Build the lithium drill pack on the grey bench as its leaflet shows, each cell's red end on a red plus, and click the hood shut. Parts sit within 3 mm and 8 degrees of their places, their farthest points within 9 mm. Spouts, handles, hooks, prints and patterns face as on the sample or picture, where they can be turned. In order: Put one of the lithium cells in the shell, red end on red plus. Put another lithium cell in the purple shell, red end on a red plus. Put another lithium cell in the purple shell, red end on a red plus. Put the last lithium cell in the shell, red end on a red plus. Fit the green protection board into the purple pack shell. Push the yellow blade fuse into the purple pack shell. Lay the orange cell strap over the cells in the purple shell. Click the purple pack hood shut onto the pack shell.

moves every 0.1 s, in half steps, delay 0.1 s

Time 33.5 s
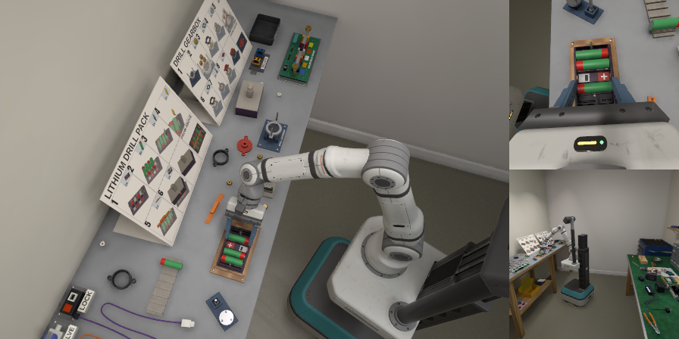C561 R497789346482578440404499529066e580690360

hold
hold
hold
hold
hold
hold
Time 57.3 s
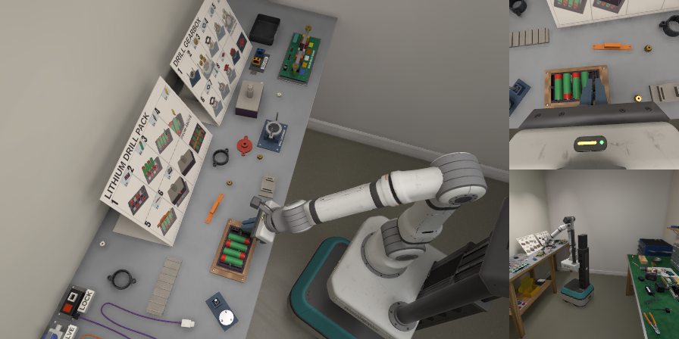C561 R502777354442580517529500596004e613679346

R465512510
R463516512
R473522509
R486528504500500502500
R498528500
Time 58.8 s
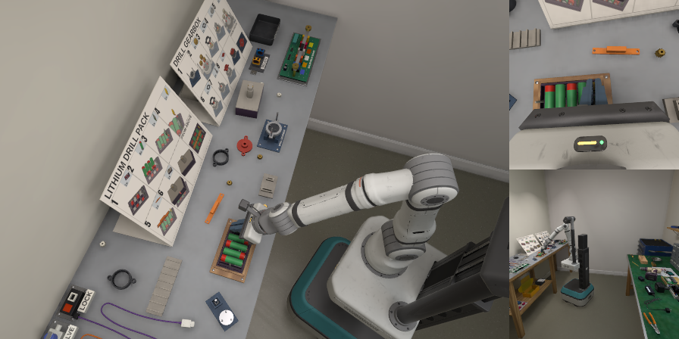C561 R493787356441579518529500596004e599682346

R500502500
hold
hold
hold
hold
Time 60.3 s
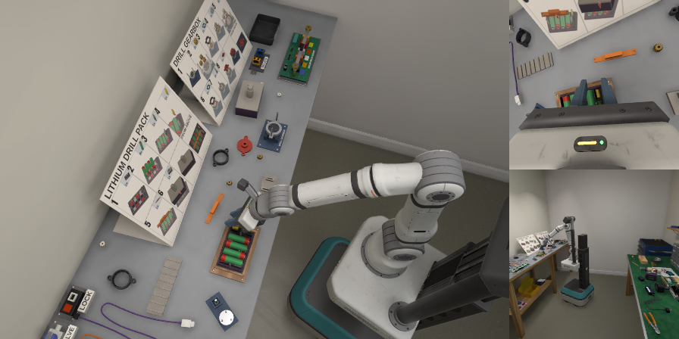C561 R490777359441581505544526586026e603681348

R483494514445536494500
R483496514443538490500
R483498514440540486500
R484500516442540482500
R484502516443540476500
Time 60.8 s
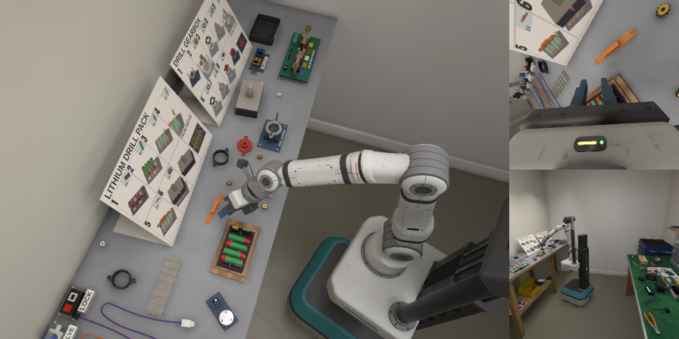C561 R486775363444581483569557544026e597683353

R484502516447540472500
R486504516448538467500
R486508516450538463500
R486512518453538459500
R486514518459536456500
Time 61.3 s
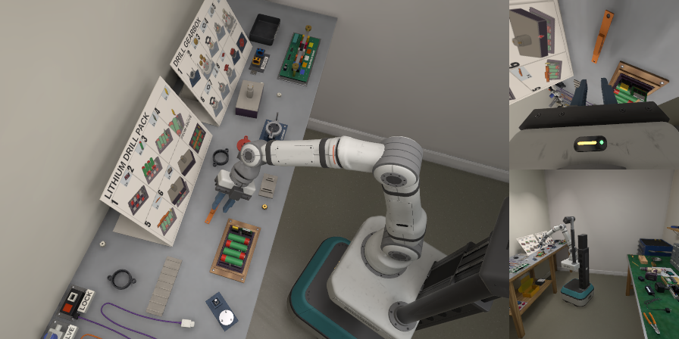C561 R482776367456581461590543488026e585688361

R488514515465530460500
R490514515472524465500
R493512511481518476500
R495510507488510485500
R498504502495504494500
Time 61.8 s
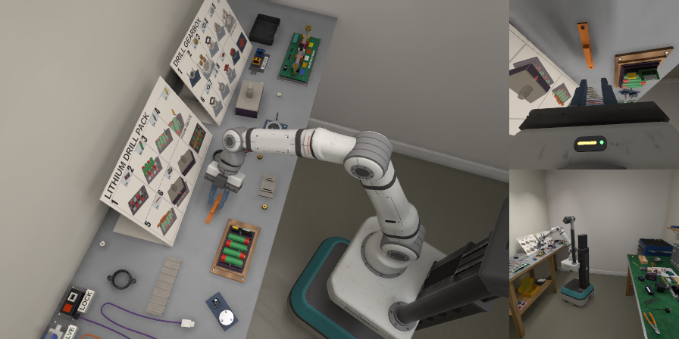C561 R478780371472579446590503457026e572695368

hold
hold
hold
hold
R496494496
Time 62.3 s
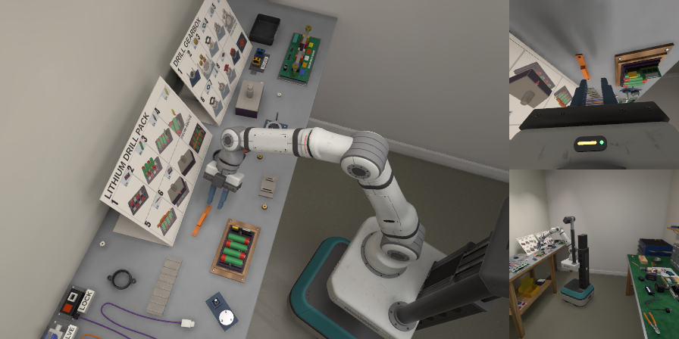C561 R478780372473579445590500456026e571696369

R489490489
R476488481500498500500
R467490471500496500500
R460498468500494500500
R462506470
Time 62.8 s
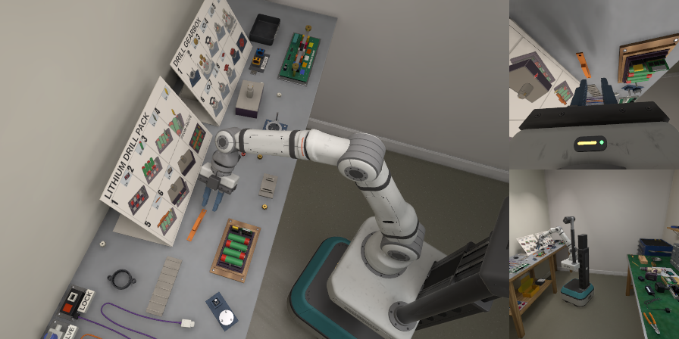C561 R473778368473579445590500457026e569697368

R473510477498496500500
R485510488
R493504495
hold
hold
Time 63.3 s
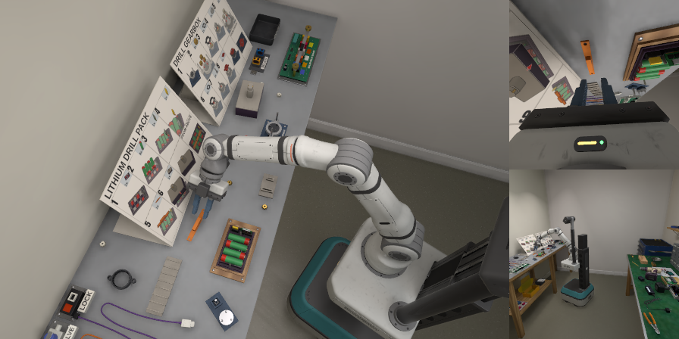C561 R467780363475579443592500460026e563701367

hold
R498504498
R495510494
R489520487502498500500
R486528483502496500500
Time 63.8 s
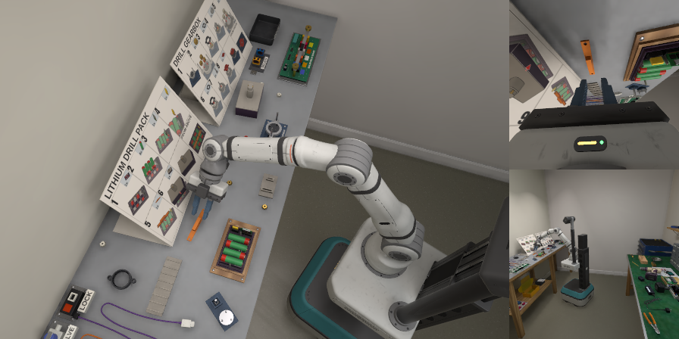C561 R467781362475579443591500460026e563701367

R484534486500496500500
R489538487
R493534491
R498528496
R500520500
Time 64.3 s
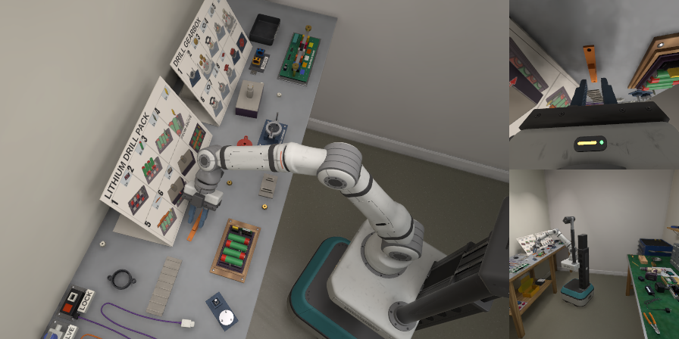C561 R463790359477579443592500462026e558705367

R500512500
hold
R500500500
R500500500500498500474
hold
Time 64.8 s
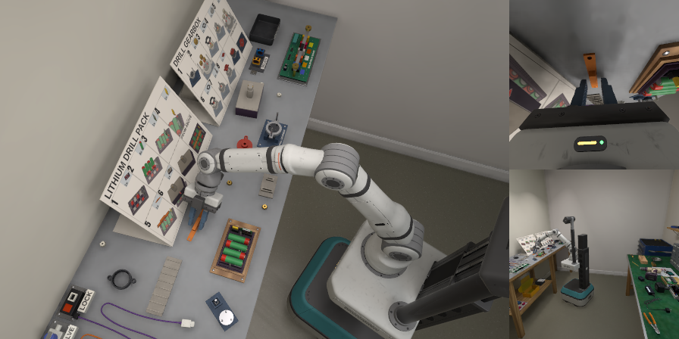C561 R463793359476579443592500462026e557706367

R500500500500500500500
hold
hold
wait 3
R500492500
R504482500
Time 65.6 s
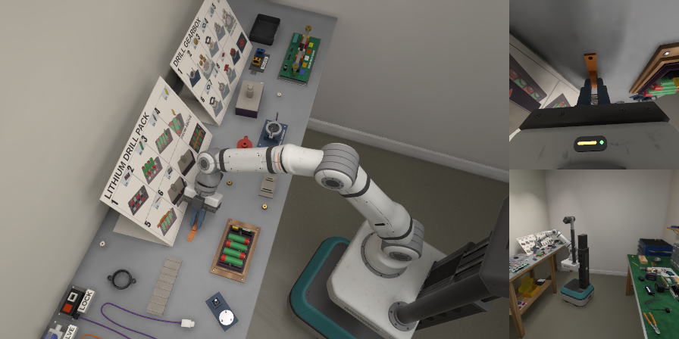C561 R463793359477579443593500462010e557707367

R513466493
R526450483500498500500
R547440469500496500500
R567440454500494500500
R586450442500492498500
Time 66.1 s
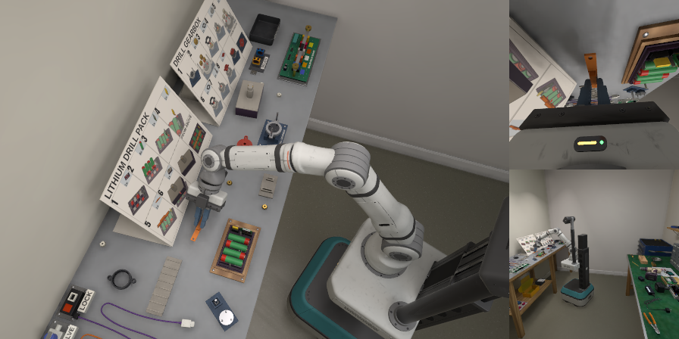C561 R469783355477579443593500463010e563700364

R596464437500490498500
R590484442500490498500
R577500449
R550510464500496498500
R530510481500496500500
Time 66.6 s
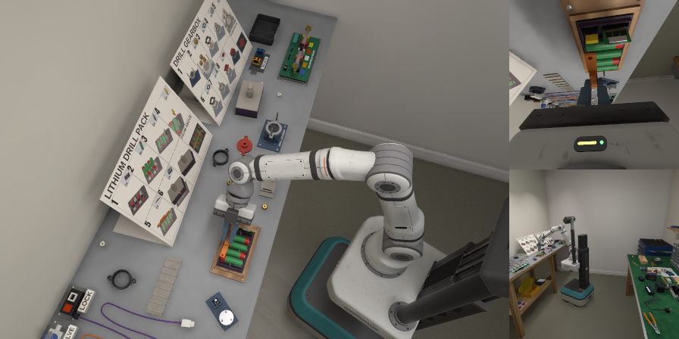C561 R491776340481579442595500469010e582688356

R513506493
hold
hold
hold
R498510498
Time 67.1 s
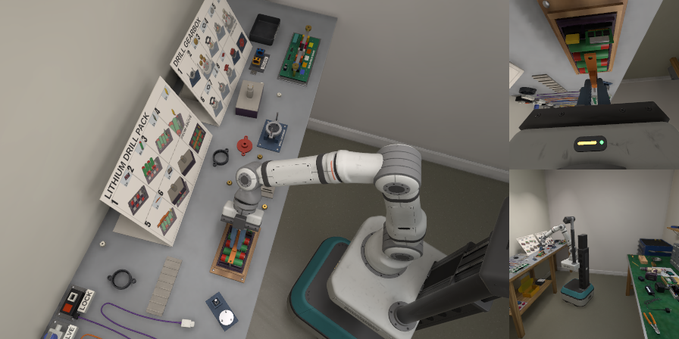C561 R495777338482579441596500471010e585687355

R498520498
R498524498
R500524500
R500522502500500502500
R500520502
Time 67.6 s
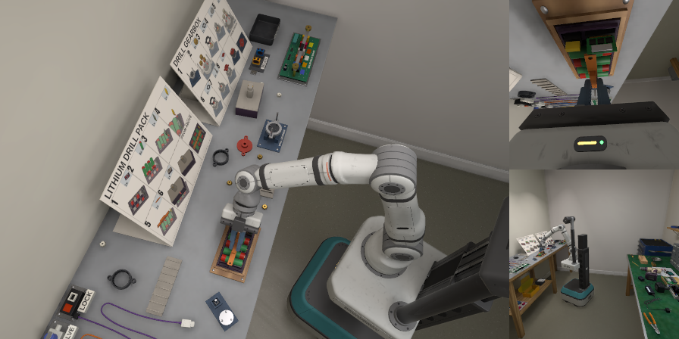C561 R495782337482579441596500471010e583688355

R500514500
R500510500
R500506500
hold
hold
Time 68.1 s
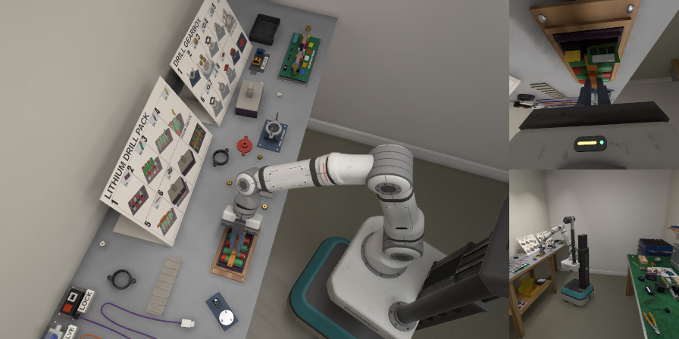C561 R495785338482579441596501471010e581688355

R500502500
R500502500500500500512
hold
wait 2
R500498500
hold
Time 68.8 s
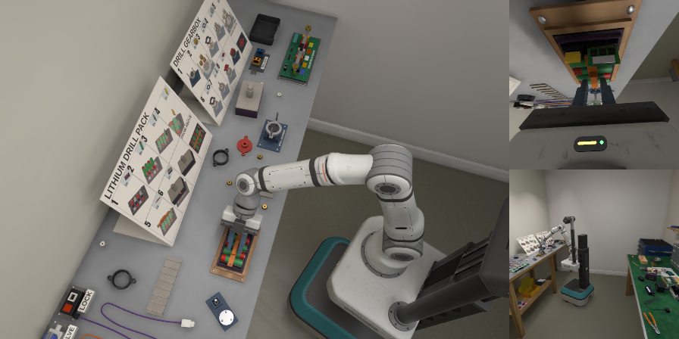C561 R495786338482579441596500471022e581688355

hold
R500492500
R500484502
R501472510500498502500
R503464524503496506534
R505460548507492513500
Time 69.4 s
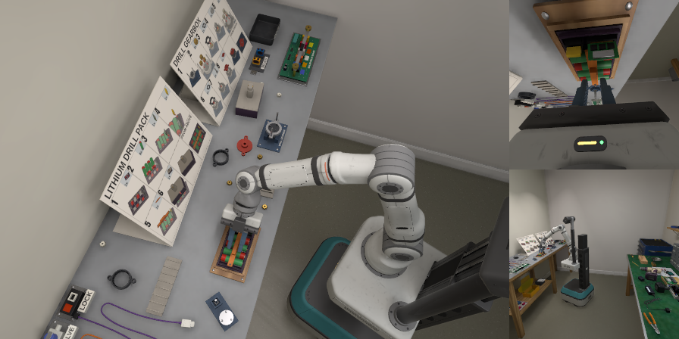C561 R495782338482579441596501472022e583688355

R508458574513490523500
R512462595517484528500
R514468609520480534500
R513474615524478536500
R513474617528476535500
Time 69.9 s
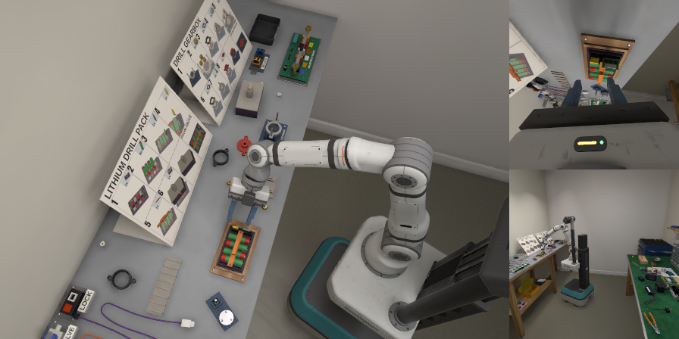C561 R497772359471580448596524485053e592685359

R513476615532474535500
R513478617532474535500
R513480617534474533500
R513482619538474530500
R513484617539472528500
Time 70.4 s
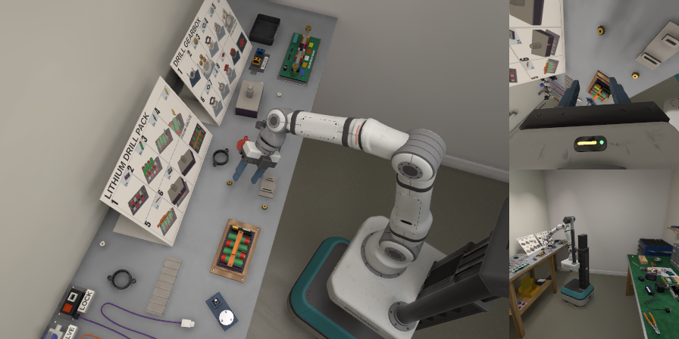C561 R501766390455581462583554517056e598684364

R515484619539472524500
R515486619541472522500
R515488619542472519500
R515490619544472517500
R515492621544472515500
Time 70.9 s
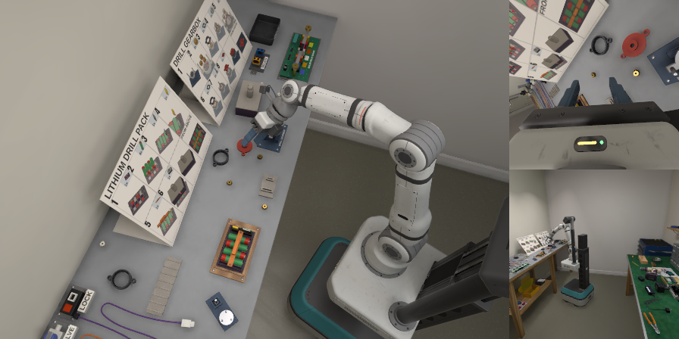C561 R505762422445581479560556557056e598685371

R515494621543472511500
R517496619543474509500
R517498619543474507500
R517502619543474505500
R517508615540476502500
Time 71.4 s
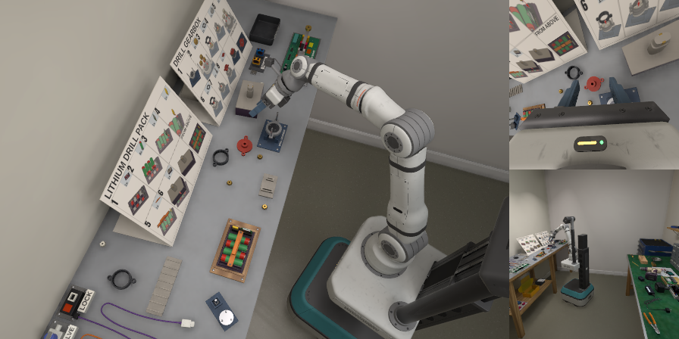C561 R509760454440580496537532587056e596690383

R516512609536480500500
R514514595530484499500
R511514577524488497500
R507510549516492498500
R505506528510496499500
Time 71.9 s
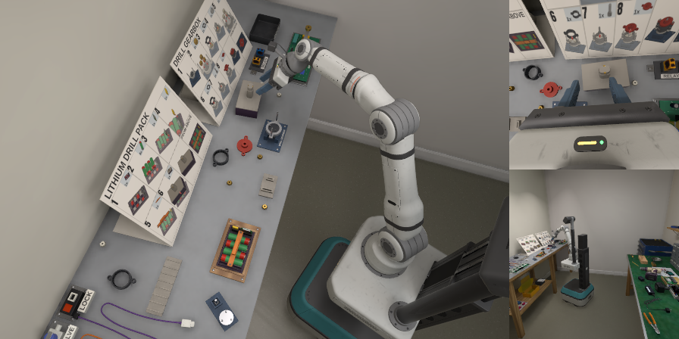C561 R513763480440579509520504598056e594697397

R503504512
hold
R500500500
hold
R498500500
R496506500
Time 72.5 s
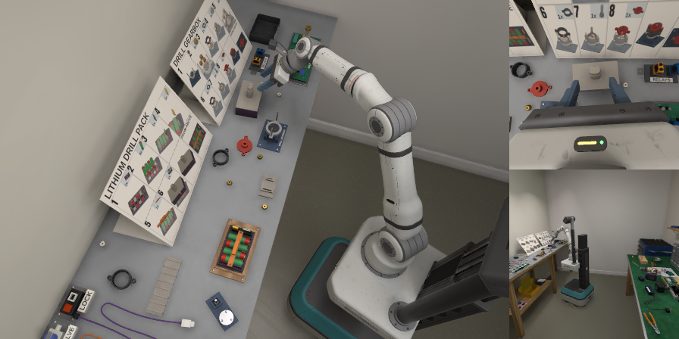C561 R514764484440579511518500598056e593699399

R492512501500500500497
R486524504500502500500
R481532506
R477538507500502502500
R475540507
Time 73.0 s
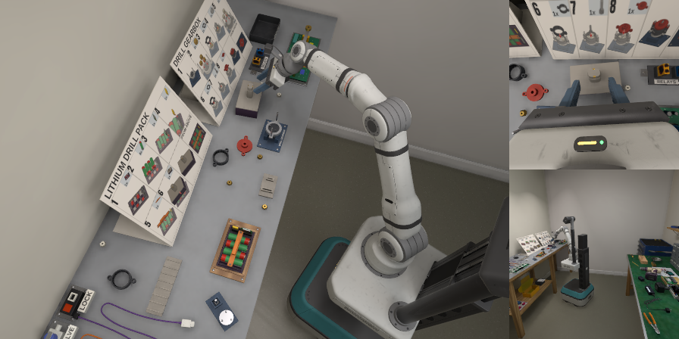C561 R510770485440579512519500598053e591701400

R476540505
R478534504
R482530502
R484526502
R490520501
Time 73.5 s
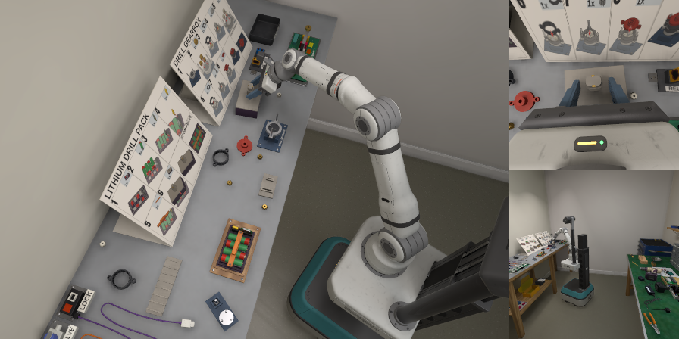C561 R505779486439579512519500598053e587705404

R494510503
R498504500
hold
hold
R500498500500500500460
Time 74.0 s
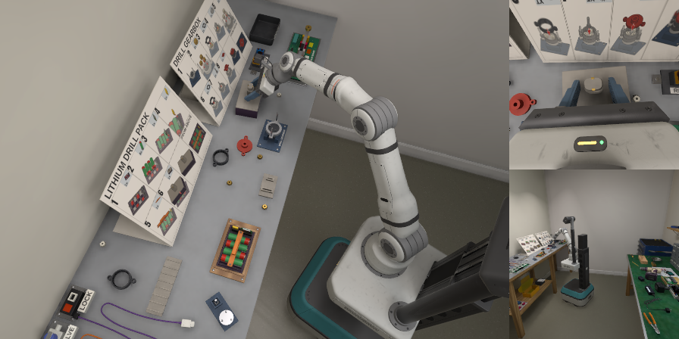C561 R503782487439579512519500598053e585707405

R500498500500500500460
R500500500500500500461
hold
hold
hold
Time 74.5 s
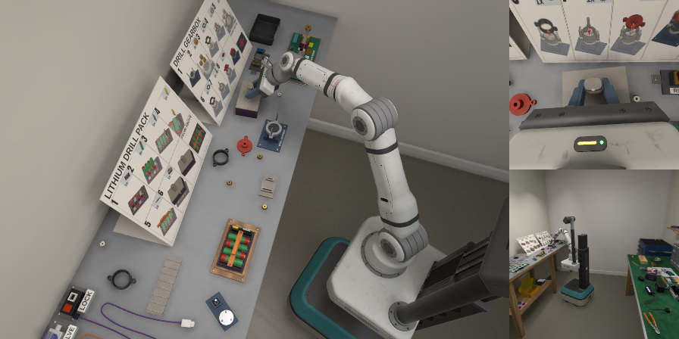C561 R503782487439579512519500598031e585707405

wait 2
R500492500
R500484498
R501468488
R499456472
R498446446
